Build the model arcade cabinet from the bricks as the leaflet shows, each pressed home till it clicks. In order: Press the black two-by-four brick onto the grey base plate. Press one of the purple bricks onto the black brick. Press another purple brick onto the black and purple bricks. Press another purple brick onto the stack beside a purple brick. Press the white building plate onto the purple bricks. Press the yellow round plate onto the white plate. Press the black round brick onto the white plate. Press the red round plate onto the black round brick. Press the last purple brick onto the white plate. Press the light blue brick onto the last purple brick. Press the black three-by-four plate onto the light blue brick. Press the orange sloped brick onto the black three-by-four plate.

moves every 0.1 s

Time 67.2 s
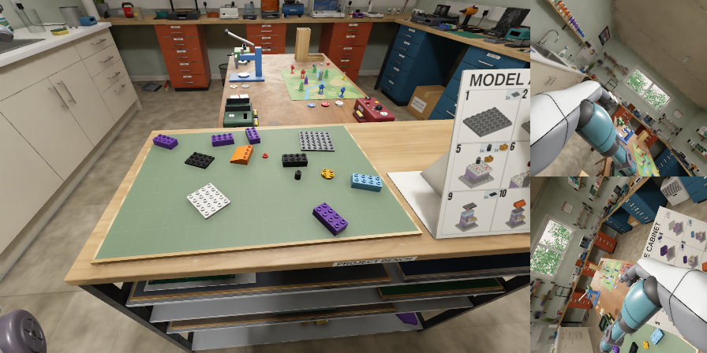C543 R599505323426512567565538566119t521486652i530630654m506630655e658593237 L393509353571515569564526428119t521513652i530370654m506370654e383619262

hold
hold
R500498500
R500496500e501495497 L500501500e502500497
R500494500e501493495 Le504499496
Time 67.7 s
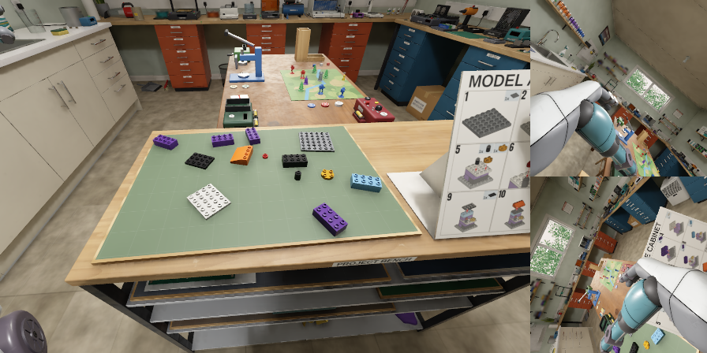C543 R599505323426512567565538566119t521486652i530630654m506630655e659592237 L393510353571515569564526428119t521513652i530370654m506370654e383620262

R500493499e501491495 Le505498495
R500492499e501490496 Le505498494
R500490500e501489497 Le506498493
R500488500e501487497 Le507497493
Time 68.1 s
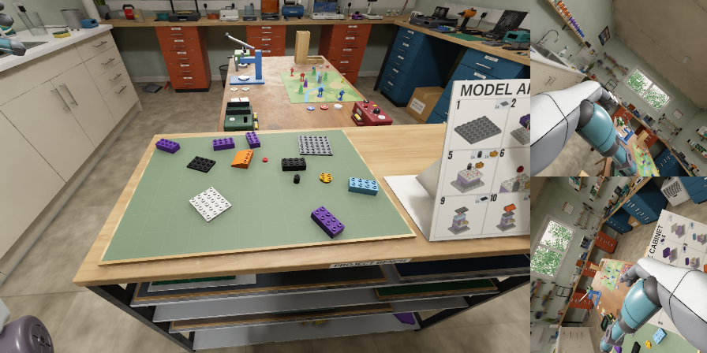C543 R599505324426512567565538566119t521486652i530630654m506630655e659592237 L393514354571515569564526428119t521513652i530370654m506370654e385623261

R500486500e502485496 Le508497492
R500485500e501484496 L500501500e508496491
R500484500e501483497 Le509495490
R500483500e501482497 Le510495489
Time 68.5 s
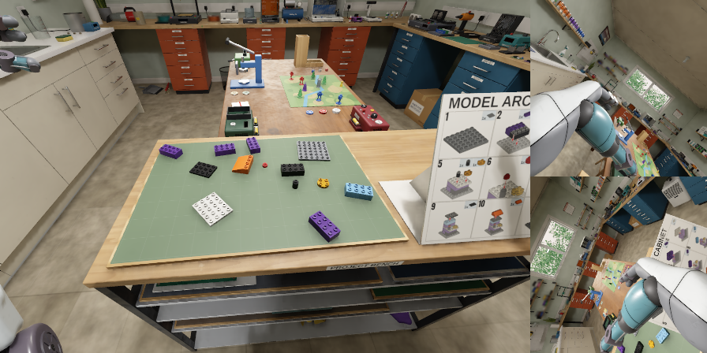C543 R599505326426512567565538566119t521486652i530630654m506630655e660592237 L393521356571515569564526428119t521513652i530370654m506370654e389628259

R500482500e501481497 Le510494488
R500481500e501480497 Le511493488
R500480499e501479497 Le512493488
R500479500e501478497 Le512492487
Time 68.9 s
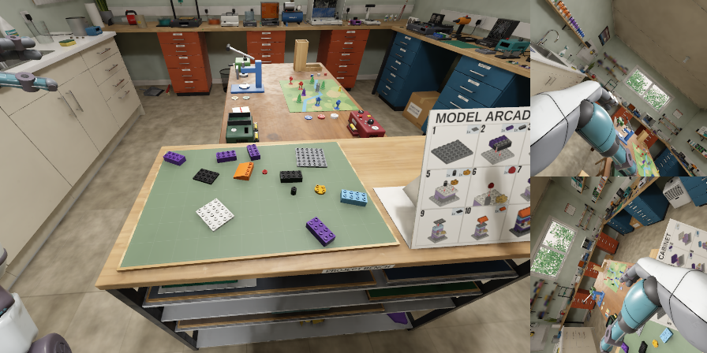C543 R599505327426512567565538566119t521486652i530630654m506630655e660591238 L393529358571515569564526428119t521513652i530370654m506370654e393633256

R500478500e501478497 Le512491487
R500477500e501477498 Le512491486
R500477500e501476498 Le512490486
R500476500e501476497 L500501500e513490486
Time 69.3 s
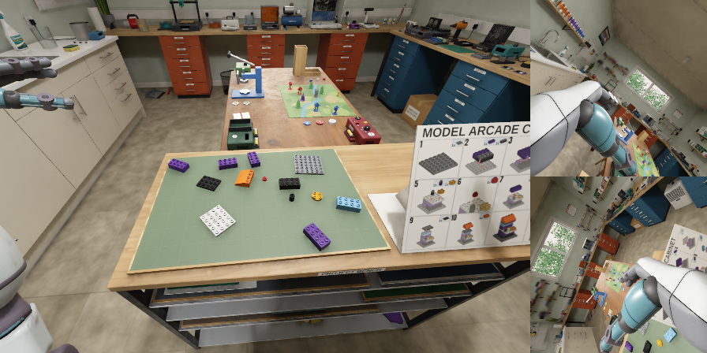C543 R598504330426512567565538566119t521486652i530630654m506630655e661591239 L392539360571515569564526428119t521513652i530370654m506370654e398639252

R500476500501500500500e501476497 Le513489486
R500476500e501476497 Le512488486
R500477499e501476498 Le513488486
R500477499e501475498 Le513487486
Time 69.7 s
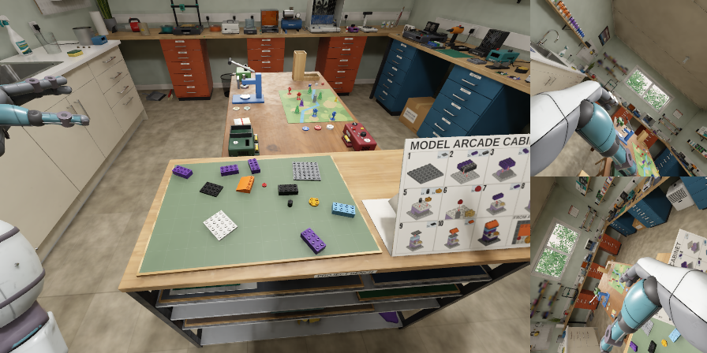C543 R598504333426511567565537566119t521486652i530630654m506630655e661590241 L392550363571515569564526428119t521513652i530370654m506370654e404644249

R500477499e501475498 L500501500e513486486
R500477500e500476498 Le513485486
R500478500e500477497 Le513484486
R500479500e499478496 Le513483487
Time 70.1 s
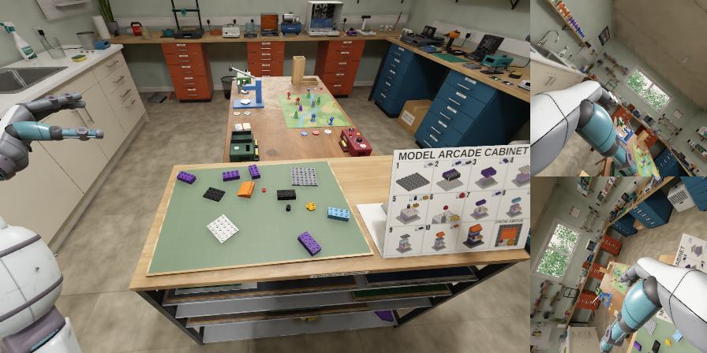C543 R598505336426511567565537566119t521486652i530630654m506630655e661590244 L392559367571515569564526428119t521513652i530370654m506370654e409647247

R500480499e498479496 Le513483487
R500481499e498481495 Le513482487
R500483500e497482494 L500500500e513481487
R501483500e496483494 Le513480488
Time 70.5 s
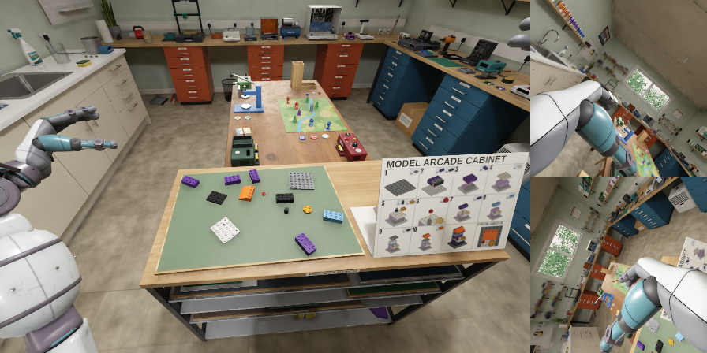C543 R598508343426511567565537566119t521486652i530630654m506630655e660594248 L391572374571515569564526428119t521513652i530370654m506370654e415652248

R500486500e498483494 L500499500e511483490
R500487500e500484494 Le509486492
R500489501e501486495 Le507489493
R500489500e501487496 L500498500e505489495
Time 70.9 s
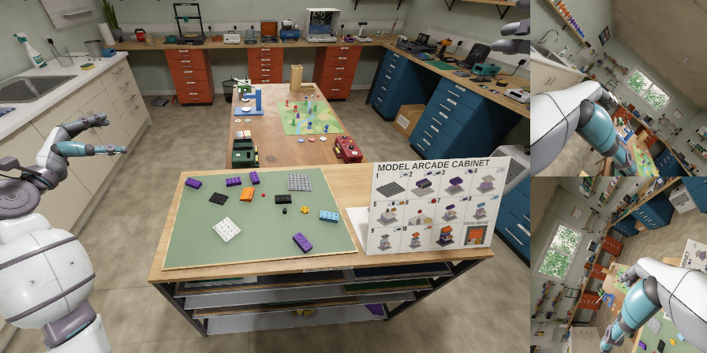C543 R597511348426511567565537566119t521486652i530630654m506630655e659594251 L391579379571515569564526428119t521513652i530370654m506370654e418653249

R500492500e501489496 Le504491495
R500494500e501490496 L500498500
R500495501e502491496 L500498500
R500497501499500500500e502493497
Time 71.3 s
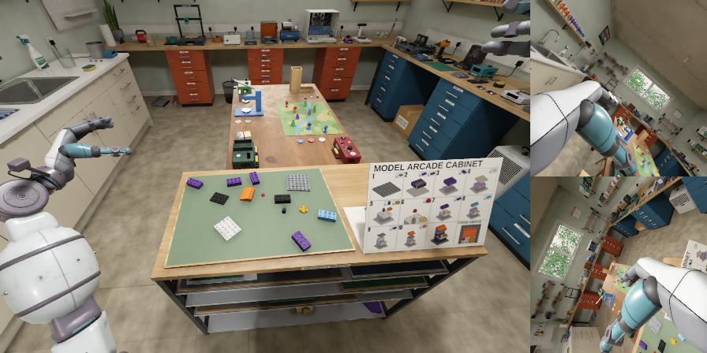C543 R597512352426511567565537566119t521486652i530630654m506630655e659594253 L391583382571515569564525428119t521513652i530370654m506370654e420654251

Re501495498
R500500500
hold
R500499500
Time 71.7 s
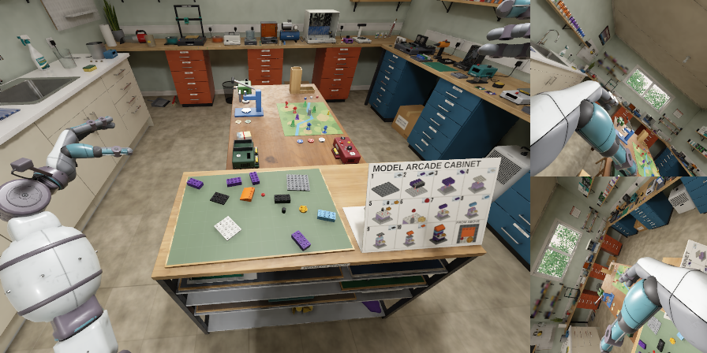C543 R597513353426512566565538566119t521486652i530630654m506630655e659594253 L391584383571515569564525428119t521513652i530370654m506370654e420654251

hold
hold
Li499500500m500502500
Li497500500m500524498
Li494500500m500554482
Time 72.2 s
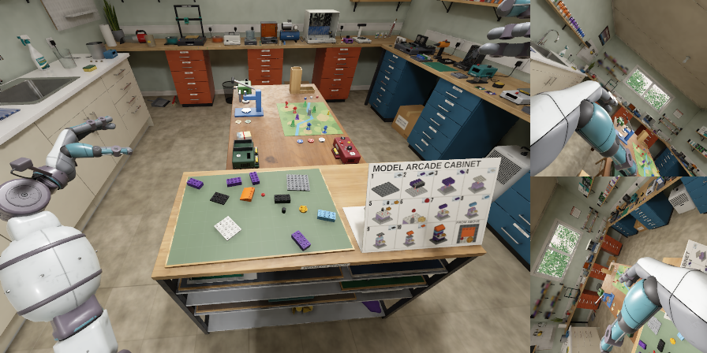C543 R597513353426512566565538566119t521486652i530630654m506630655e659594253 L391583383571515569564525428115t521514652i528371654m506385654e420654252

Li493500499m502566454
Lm503548449
Lm502521463
hold
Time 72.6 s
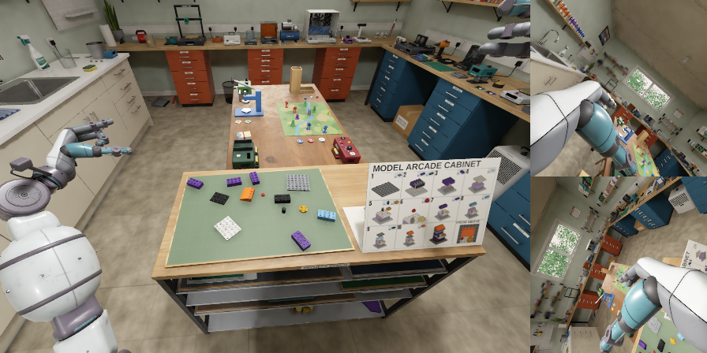C543 R597513353426512566565538566119t521486652i530630654m506630655e659594253 L391583383571515569564525428084t521514652i522374654m508445600e420654252

Lm500502492
Li499501500m500500494
L509504503499500501500t500497501i499504500e494501493
L523512509498501502500t500493501i500507500e490502486
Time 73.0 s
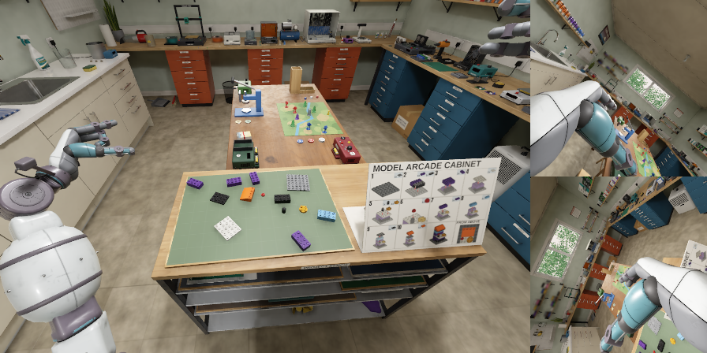C543 R597513353426512566565538566119t521486652i530630654m506630655e659594253 L393585384571517568564525427079t522512652i521381656m508445593e419654250

L534518513496502503500t500490501i500507499e485501483
L541520516494503505500t500489501i500507499e488499489
L545522518493503506500t500490500i500507499e500500499
L546523519493503507500t500490500i500504500e510501507
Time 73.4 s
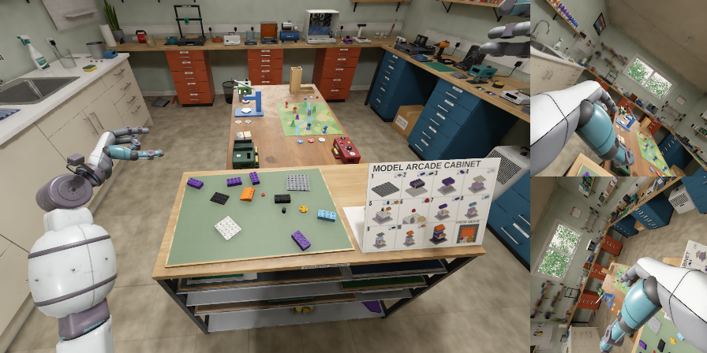C543 R597513353426512566565538566119t521486652i530630654m506630655e659594253 L412595391572528563559523423061t522499654i521390655m508445593e416654247

L547523519492503507500t500491500i500505500
L547521518492504508500t500496500i500506500e499497510
L546522518492504508500t500487500i501517499m500500497e490495509
L544523518492504508500t500499500i500499500m501500500
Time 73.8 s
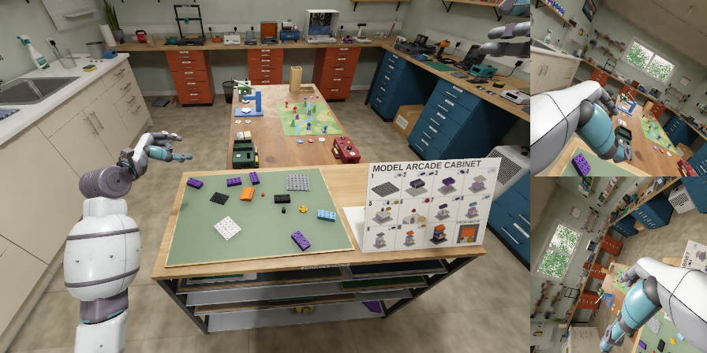C543 R597513353426512566565538566119t521486652i530630654m506630655e659594253 L431605399571543556552520417044t522488654i522402654m508445591e417653251

L544523518491504509500i500495500m500500501
L546523519491504509500
L547523519491504509500e499491522
L546524519491505510500e492489523
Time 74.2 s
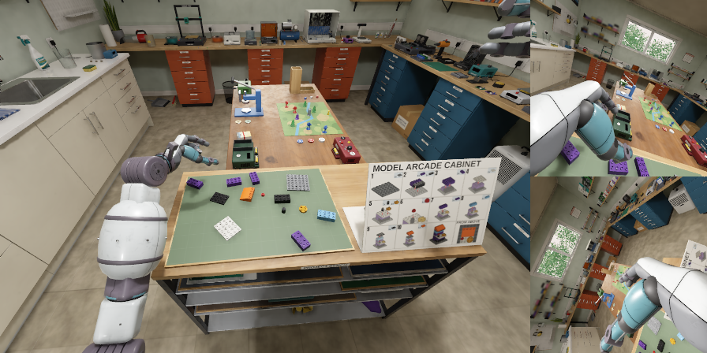C543 R597513353426512567565538566119t521486652i530630654m506630655e658594253 L451616406568559544545515412052t522491653i522393654m508445593e419651259

L543524518492505510500e501489525
L543526518491504510500e512492526
L545526518491504510500e504487529
L545528518491504510500e498484530
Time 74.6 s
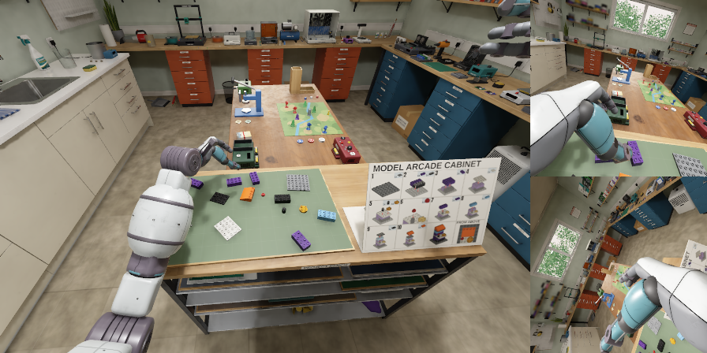C543 R597513353426512567565538566119t521486652i530630654m506630655e659594253 L470628414560573531537509408052t522491653i522393654m508445593e421646271

L541530517492504510500e502484529
L539533516492505510500e500482530
L533532514493504509500e503484526
L524529511494503508500e504487520
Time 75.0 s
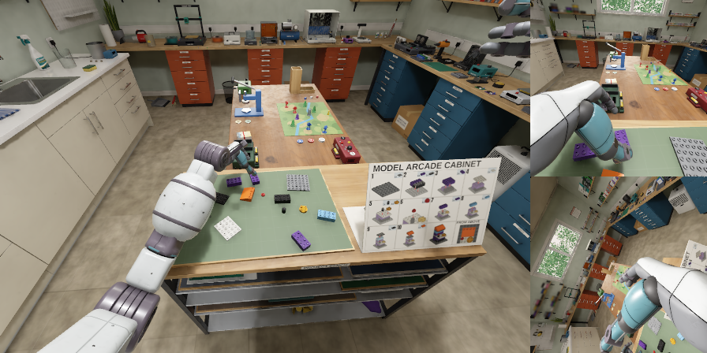C543 R597513353426512567565538566119t521486652i530630654m506630655e659594253 L485643420551584519530503405052t522491653i522393654m508445593e421639283

L517525506496502505500e499491513
L508518503498501503500e493493507
L502512501e494496502
L501506500e498499500
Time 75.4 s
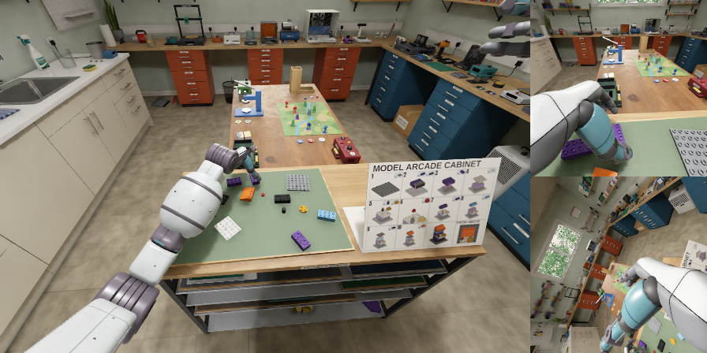C543 R597513353426512566565538566119t521486652i530630654m506630655e659594253 L488650421548587516529502404052t522491653i522393654m508445593e420636287

L500505500
L501503500
hold
L500500500
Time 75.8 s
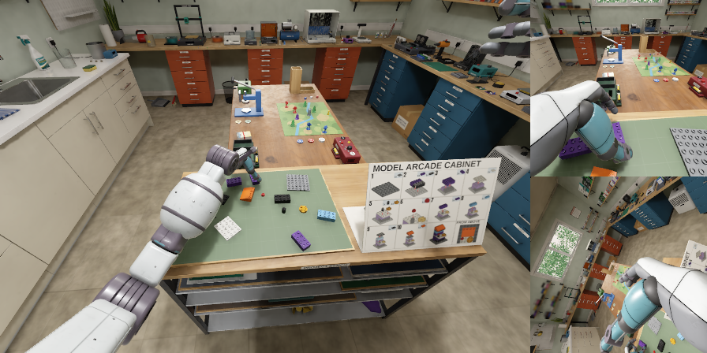C543 R597513353426512566565538566119t521486652i530630654m506630655e659594253 L488651421548586516529502404052t522491653i522393654m508445593e420636287

hold
hold
hold
L500499500
L502493498500497500500
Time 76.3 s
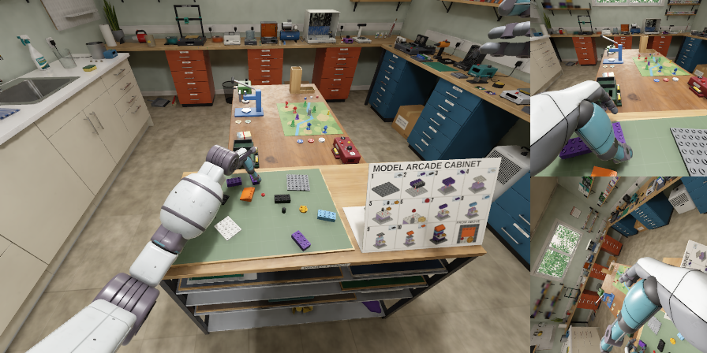C543 R597513353426512566565538566119t521486652i530630654m506630655e659594253 L488651421548586516529502404052t522491653i522393654m508445593e420636287

L505486495500493500500
L511487488499485501500e507502500
L517492482499478501500e505501501
L521496480500475501500e508500504
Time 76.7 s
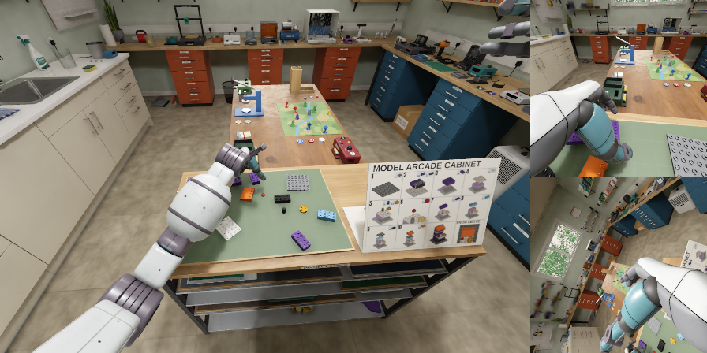C543 R597513353426512566565538566119t521486652i530630654m506630655e659594253 L492646417544587525548501412052t522491653i522393654m508445593e423637287

L522498479499474501500e514499507
L522499479499473501500e528502505
L522501479499473501500e541506502
L524502478499474501500e548507500
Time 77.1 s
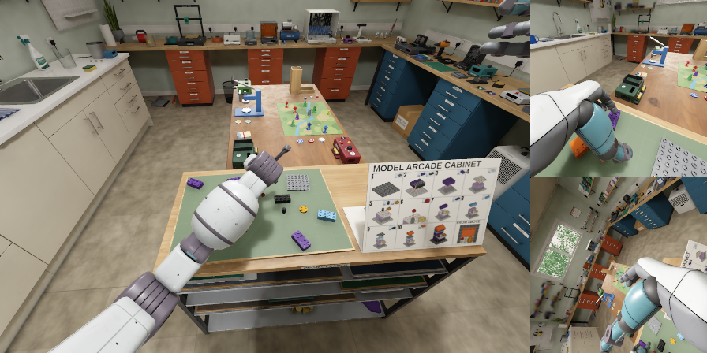C543 R597512353426512566565538566119t521486652i530630654m506630655e659594253 L501646409531587539578501437052t522491653i522393654m508445593e434638288

L524503478499474501500e551505500
L524503479499473501500e549499504
L523505480498473501500e540491512
L522506481498474502500e533484518
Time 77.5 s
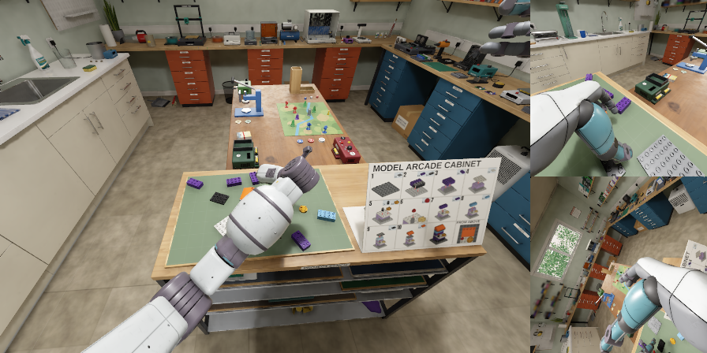C543 R597512353426512566565538566119t521486652i530630654m506630655e659594253 L508647401517587547594500467052t522491653i522393654m508445593e452638289

L520508482499475502500e538488511
L516508486499480501500e546498495
L512509490498486500500e546504484
L507506494499491500500e534503486
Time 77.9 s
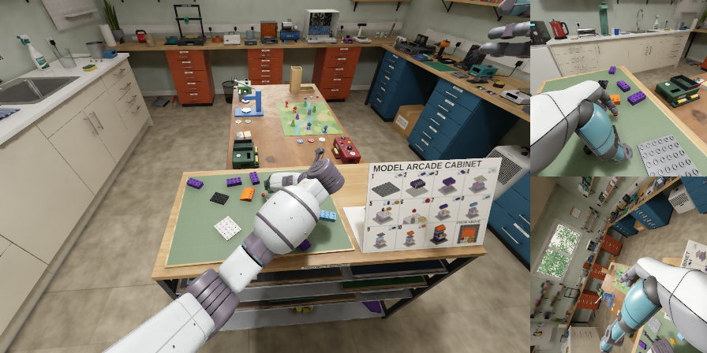C543 R597513353426512566565538566119t521486652i530630654m506630655e659594253 L515651394501587548600500498052t522492653i522393654m508445593e470637288

L504504496500494501500e521501491
L501503498e511501496
L501502500
L501501500500499500500
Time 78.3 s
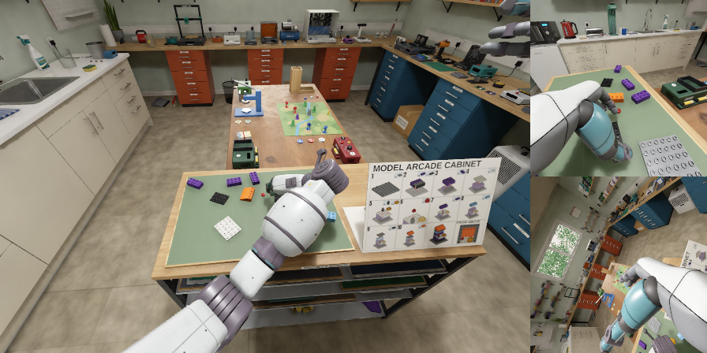C543 R597513353426512566565538566119t521486652i530630654m506630655e659594253 L517652393497588548600501506052t522492653i522393654m508445593e475637285

hold
hold
hold
hold
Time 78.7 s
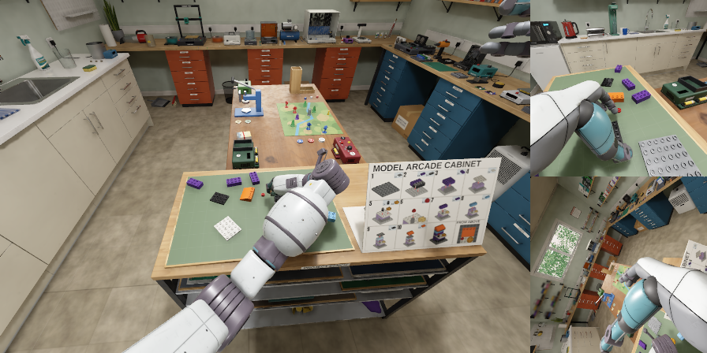C543 R597512353426512566565538566119t521486652i530630654m506630655e659594253 L517652393496588548600501507052t522492653i522393654m508445593e476637286

L499501495e502503494
L500503490e504507489
L501507490499501501500e501506490
L500509494e497504496
